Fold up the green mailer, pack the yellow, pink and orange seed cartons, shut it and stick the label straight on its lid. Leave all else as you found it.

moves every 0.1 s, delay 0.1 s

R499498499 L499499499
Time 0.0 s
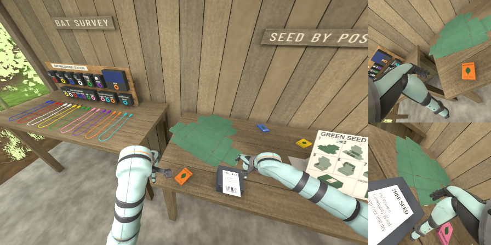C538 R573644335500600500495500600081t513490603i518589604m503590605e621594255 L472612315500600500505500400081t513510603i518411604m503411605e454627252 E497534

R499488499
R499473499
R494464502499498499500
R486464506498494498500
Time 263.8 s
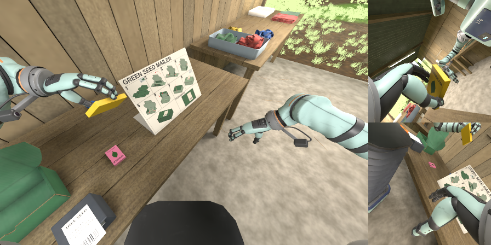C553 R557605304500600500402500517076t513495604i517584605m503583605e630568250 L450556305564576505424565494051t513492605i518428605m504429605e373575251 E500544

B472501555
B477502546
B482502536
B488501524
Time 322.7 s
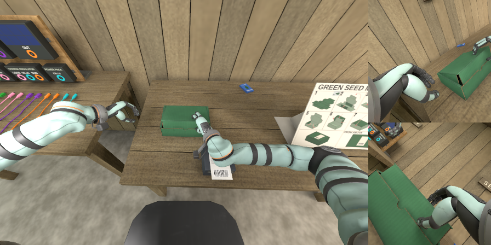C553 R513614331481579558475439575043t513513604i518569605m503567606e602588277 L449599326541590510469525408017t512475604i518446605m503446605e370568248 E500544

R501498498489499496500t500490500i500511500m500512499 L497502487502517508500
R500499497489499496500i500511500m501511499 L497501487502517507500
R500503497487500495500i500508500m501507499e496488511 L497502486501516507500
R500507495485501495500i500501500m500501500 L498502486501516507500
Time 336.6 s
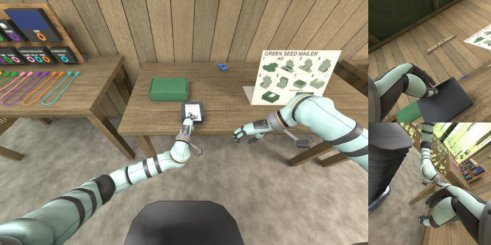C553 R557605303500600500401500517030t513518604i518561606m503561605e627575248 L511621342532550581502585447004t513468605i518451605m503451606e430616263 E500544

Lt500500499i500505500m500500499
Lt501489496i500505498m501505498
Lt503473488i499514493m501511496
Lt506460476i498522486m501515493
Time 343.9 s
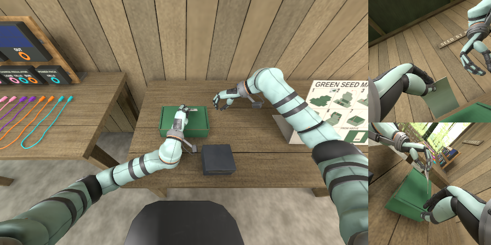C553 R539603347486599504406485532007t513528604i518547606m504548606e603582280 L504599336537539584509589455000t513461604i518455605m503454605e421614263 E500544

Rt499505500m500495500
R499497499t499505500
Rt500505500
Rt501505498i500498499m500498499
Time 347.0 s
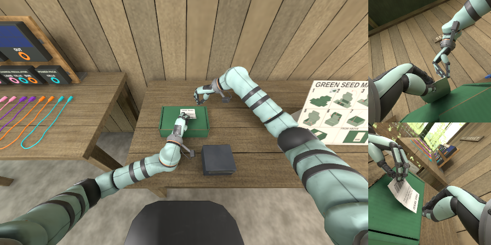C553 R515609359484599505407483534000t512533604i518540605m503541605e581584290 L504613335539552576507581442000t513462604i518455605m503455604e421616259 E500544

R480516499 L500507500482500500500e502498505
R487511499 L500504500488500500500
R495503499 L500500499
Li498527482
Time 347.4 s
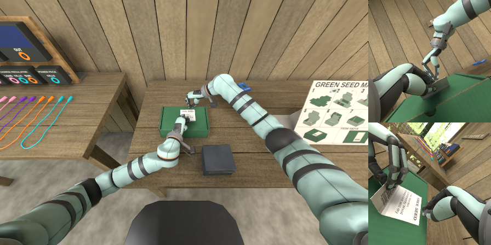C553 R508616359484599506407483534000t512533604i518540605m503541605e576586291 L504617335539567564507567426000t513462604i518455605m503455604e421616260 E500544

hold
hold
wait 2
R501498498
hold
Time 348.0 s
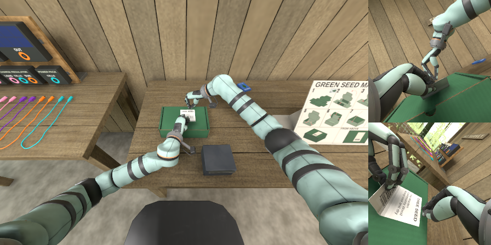C553 R507616359484599506408483534000t512533604i518540605m503541605e576586291 L504617335539567563507566426000t513462604i518456605m503455604e421616260 E500544

hold
R499501498
R499504497
R499505496
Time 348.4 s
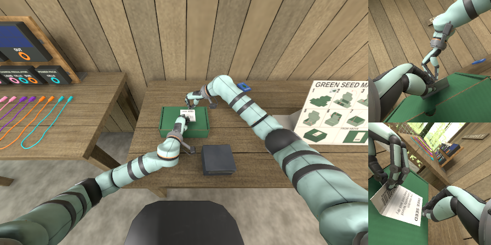C553 R507616359484599506408483534000t512533604i518540605m503541605e576587290 L504617335539567563507566426000t513462604i518456605m503455604e421616260 E500544

R499504496
R499504496
R500504495
R500504492t502510496i500496498m500497498
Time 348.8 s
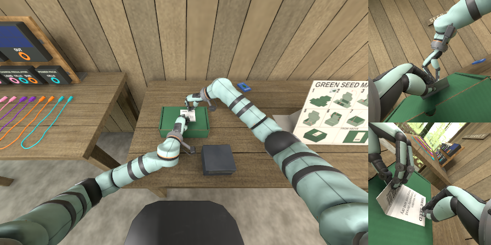C553 R507618357484599506408483534000t511533604i518540605m503541605e577588289 L504617335539567563507566426000t513462604i518456605m503455604e421616260 E500544

R499504488500500500500t505523488i499486492m501492495
R499503485t507534477i497478485m501487492 L500499499499500500500
R500502484t508533477i497477484m501486492
R500502485t507531479i499481487m499487492
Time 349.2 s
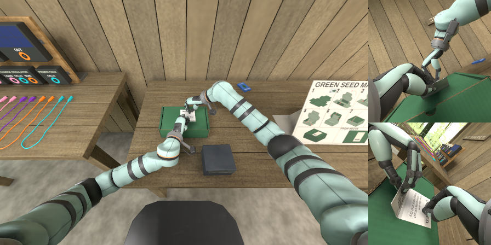C553 R507619353484598507408483534000t510539601i517535602m505542605e579590287 L504617335539567563507566425000t513462604i518456605m503455604e421616260 E500544

R500502486t508531479
R500502485i498483488
R500502486i498482488
R500502491t508531480
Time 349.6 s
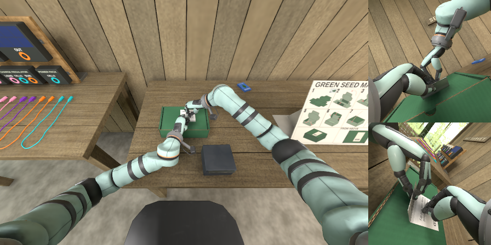C553 R507619347484598507408483534000t510540601i517535602m504542604e583593285 L504617335539567563507566425000t513462604i518456605m503455604e421616260 E500544

hold
Rt507528481i499484489m501487493
Rt505522487i499488493m500490495
Rt504515491i500492496m500493497 Lt503476487i498521487m502513491
Rt503507496i502497499m499496499 L500498500t501491497i499508497m501505498
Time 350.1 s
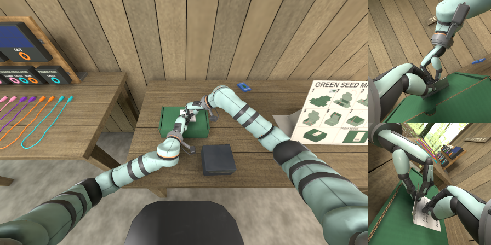C553 R507619346484598507408483534000t510541602i517536603m505542605e584593284 L504617335539567563507566425000t512462604i518456605m503455604e421616261 E500544

Rt502499499i503502501m497499500 L500497499t500501500i500499500m500499500
Rt502496500i503504502m499500501 Lt501501500i500498500
R501502500i501505502 Lt501501500i500498500m500498500
L500498500t501502500i500498500m500498500
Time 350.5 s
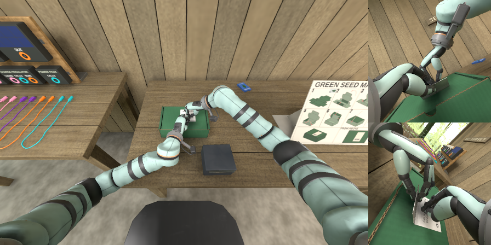C553 R507619346484598506408483534000t511539601i520537604m503542604e584593284 L505616335539568563507566425000t512464604i518454605m503453605e422616261 E500544

L500498499t501507500i500494500m500494500
L500498495t501512499i500493500m500493500
L500498490t501512499i500495500m501495500
L500497487t501509499
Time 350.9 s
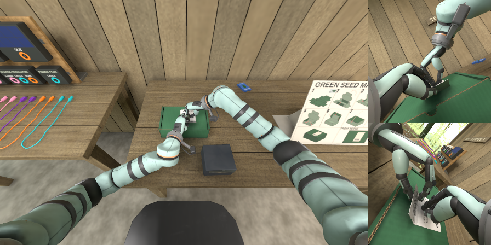C553 R507619345484598506408482534000t511537601i521541605m503541604e584593284 L504616334539568563507566425009t512471605i518450605m503449605e422616260 E500544

Ri499499500 L500496487i500499500
L500496487t502504500
L500497486t502502500
L500497486t502501500
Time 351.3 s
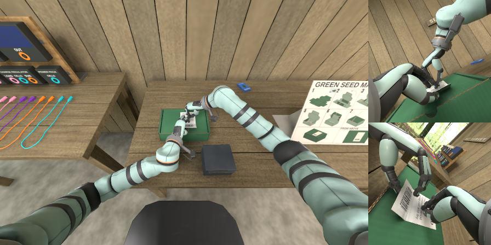C553 R507619345484598506408483534000t512536601i520541605m503540604e584593284 L504616330539567563507566425019t512479604i518447605m504446605e421617257 E500544

L500497487t502499500e497501496
L500497487
L500497487t502498500
L500497491
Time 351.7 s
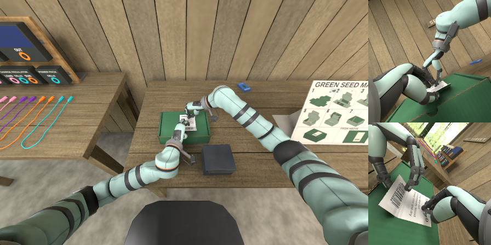C553 R507619345484598506408483534000t512536601i520541605m503539604e584593284 L504616325538567563507566425019t512478604i518447605m504446605e420618254 E500544

Ri500499499 Lt502498500
Lt500498501
Ri499498499
hold
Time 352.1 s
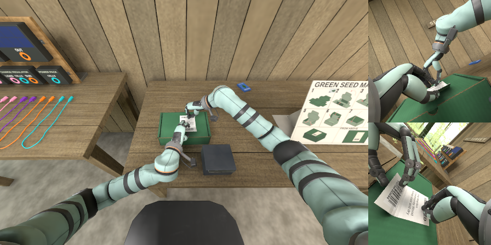C553 R507619346484598506408483534000t512536601i520540605m503540604e584593284 L504615323539567563507566425017t514476604i518447605m504446605e420619253 E500544

Lt499499500
L501499500
hold
hold
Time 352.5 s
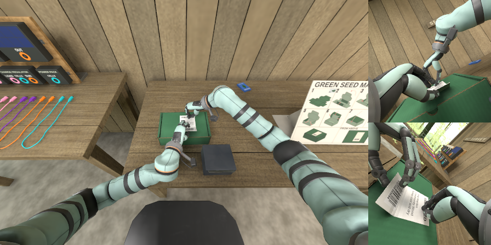C553 R507619346484598506408483534000t511536601i520540605m503540604e584593284 L504616323539568563507566425016t513475605i518447605m504446605e421619254 E500544

hold
L500499495
L501499490
L501499488
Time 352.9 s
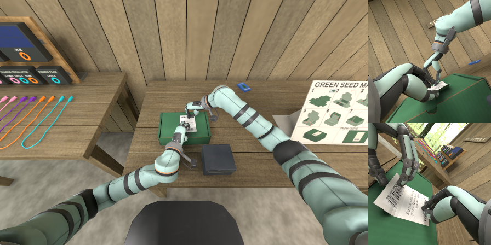C553 R507619346484598506408483534000t511536601i519540605m503540604e584593284 L504615322539567563507566425016t513475605i518447605m504446605e421619253 E500544

L500499489
L500499494
L500499498
hold
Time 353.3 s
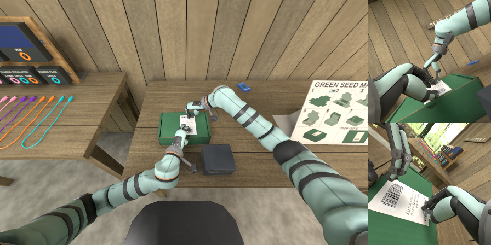C553 R507619346484598506408483534000t511536601i519540605m503540604e584593284 L505616318539567563507566425016t513475605i518447605m504446605e421621250 E500544

hold
L486498503t500496500i500501501m500502501e485494502
L472497506t500494500i500503501m500504501e472490502
L469499509i500504500e470489500
L470503512t500494500i500506500m500506500e472488500
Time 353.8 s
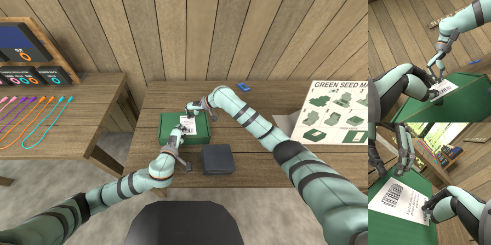C553 R507619346484598506408482534000t511536601i519540605m503540604e584593284 L499615320539567563507566425012t513472605i518447606m504448606e414618250 E500544

L471504514t500495500i500506500m500506500
L474506514t500495500i500506500m500506500
L485507509i500506500
L495506502t501489496i500508497m500504498
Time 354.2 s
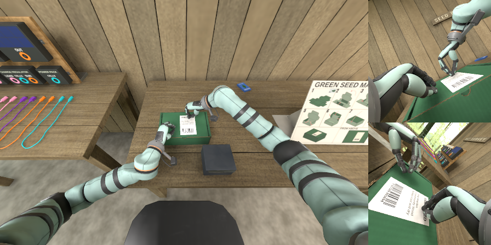C553 R507619346484598506408483534000t511536601i519540605m503540604e584593284 L486617326539567563507566425000t513466605i518454606m504454606e403613250 E500544

L500505500t503475488i499517492m500509495
Rt502514495i497489496m500498500 L501505500t504471484i498520489m501510494
Rt504528485i497481490m501493496 Lt503480491i499514494m501506497
Rt506534479i497475485m501490494 Lt503491496i500508497m500504499
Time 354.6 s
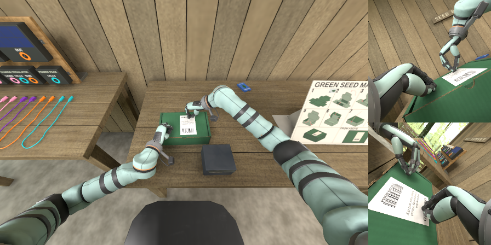C553 R507619346484598506408483534000t511536601i519540605m503540604e584593284 L485620326539567563507566425000t511460603i517457605m503457604e403613249 E500544

Ri498476485 Lt501500499i501502499m498501500
Rm501489494 Lt501501499i503503499m498501500
R499502498t507530479
R499503493t505525484i499483489m499491495
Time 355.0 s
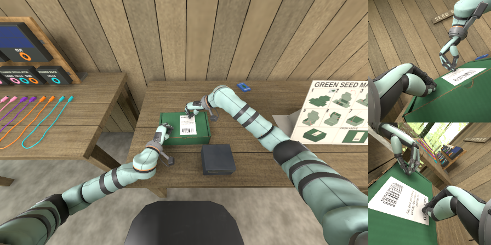C553 R507619346484598507408483534000t511540601i517536603m504540604e584593284 L485620326539567563507566425000t512462603i518456606m503457605e402613249 E500544

R499503489t503518489i500488493m499494497 Lm500501500
R500503486t502511494i500493497m498497500
R500503486499499500500t501503497i502498499m497500501
R500503486t502496500i505503501m499502502
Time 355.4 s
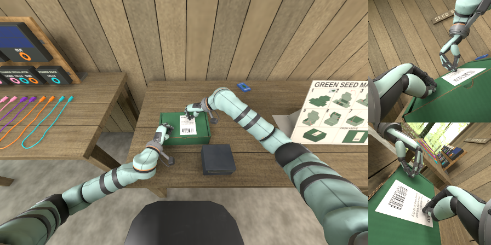C553 R507619341484598507408482534000t508540601i515537604m502541604e587595282 L485620326539567563507566425000t512463603i519456605m503456605e403613249 E500544

R500503486t502496500m500502502
R500503486i503504501 Lm500502500
R500503486499499500500i502504501e503507492
R500503485i502505502
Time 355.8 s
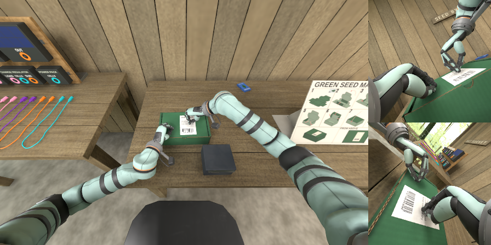C553 R507619336484598507407482533000t510537600i519537604m502542605e589596279 L485620326539567563507566425000t512463603i519456605m503457605e402613249 E500544

R499503485
R499503486
R500503486
R500503486t500505498i499496498m500499500
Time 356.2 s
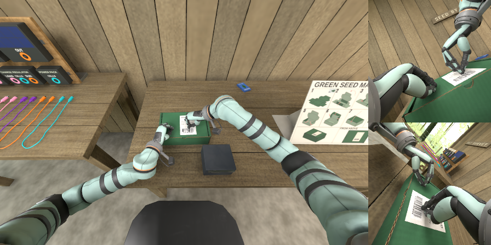C553 R507620331483598507407482533000t511536601i521541605m502542605e590598277 L485620326539567563507566425000t512463603i519456605m503457605e402613249 E500544

R500503486499499500500t501519490i497485493m501494497
R500503486t504530480i496478487m501489494
R500502487t503524485i498483490m502490495
R500502491t503517490i503490495m500492497
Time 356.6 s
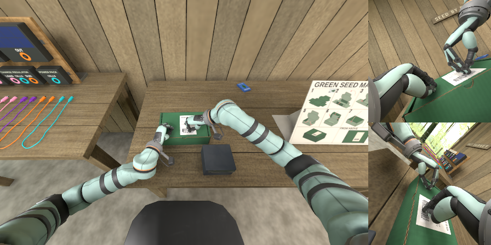C553 R507620325483598506407482532000t509540599i516536603m503543605e593599275 L485620326539567563507566425000t512463603i519456605m503457605e402613249 E500544

R499503496500499499500t502509495i503497499m495495498
Rt501501499i504503502m496497500 Lt501498500
Rt501494501i505507503m500499501 Lm501502499
Ri502507503
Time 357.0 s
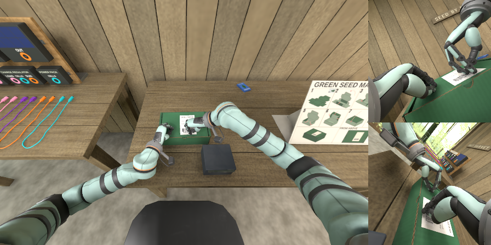C553 R507620323483598507407482531000t508540599i519534602m501544605e593599274 L485620327539567563507566425000t512463603i519456605m503456606e403613249 E500544

Rm501500501 Li499502499
R501501501t500498501 L500500500t501496499i499504499m500503499
R504489502t500491502i500507502m499508502 L500488500t500505501i500496501m499495501e497496506
R508475502t499477503i501521503m499524503 L498475499t500522503i501481502m499483502e495494509
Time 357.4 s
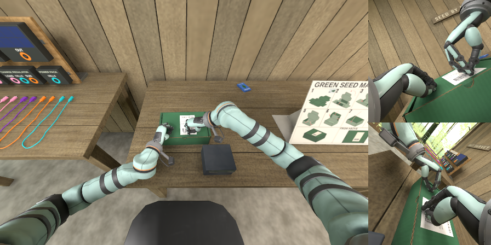C553 R507620323483598506407482531000t509535600i520540605m502543606e594599274 L485620326539567563507566425000t512462603i519456606m504456605e403613249 E500544

R515468501t500468502i500530502m500529501 L492468496t501533501i500471500m500472501e491491506
R525468498t501473501i499527500m501526498 L485466493t501530500i499477499m500478499e485488503
R537473496t502484500i499521498 L474467491i498483498m500483498e475482497
R544478495t502494500i498512497m501507498 L466471490m500491499e467477491
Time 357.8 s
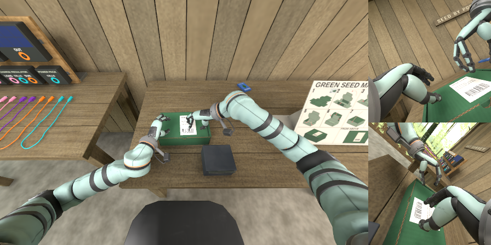C553 R514608323484598506407483531046t508508603i520564609m502570608e600591275 L481608324539568563507566425043t513488605i519433607m503434607e398609250 E500544

R538484495t502499501 L470477492e471477490
R530488497499500500500 L476483493e477480492
R526489498t501500501 L482485494500500500500e489495485
R528489497 L484487495e520534461
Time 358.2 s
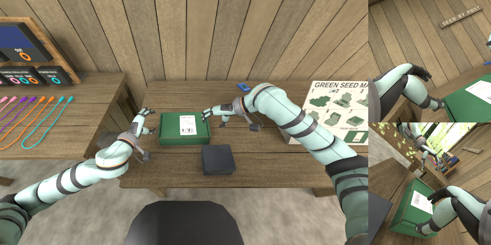C553 R532600321483598506407482531061t511503604i519576606m503576606e614583268 L467597321539568562506566425059t513497604i517425606m503425606e385599245 E500544

R537485495t501500500 L488491497501500500500e527538462
R541483494t502501500i499499499m501499499 L494497498e513517484
R526489497 Le504504497
hold
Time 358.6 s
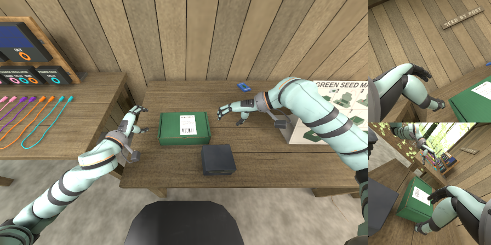C553 R546594320483598506407482531061t512503604i518576606m503576606e621578261 L463594320539567563506566425060t513497604i517425605m503425606e391609235 E500544

R500499500
hold
hold
hold
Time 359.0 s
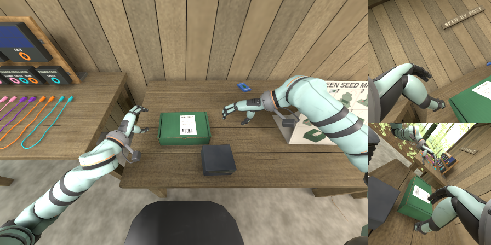C553 R548594320484598506407483531060t513503604i518575605m504575605e622577260 L463594320539567563506566425060t513497604i517425605m503425606e392609235 E500544

hold
R500500499
hold
hold
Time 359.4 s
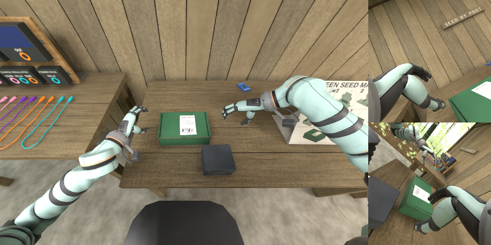C553 R548594320484598506407483531060t513503604i518575605m504575605e622577260 L463594320539567563506566425060t513497604i517425605m503425606e392609235 E500544

hold
hold
hold
hold
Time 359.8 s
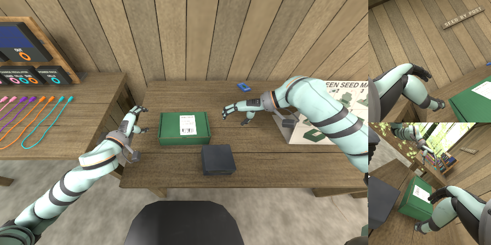C553 R548594320484598506407483531060t513503604i518575605m504575605e622577260 L463594320539567563506566425060t513497604i517425605m503425606e392609235 E500544

hold
hold
hold
hold
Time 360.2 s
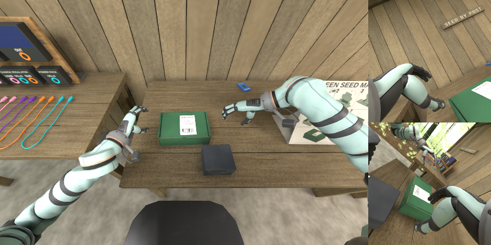C553 R548594320484598506407483531060t513503604i518575605m504575605e622577260 L463594320539567563506566425060t513497604i517425605m503425606e392609235 E500544

done
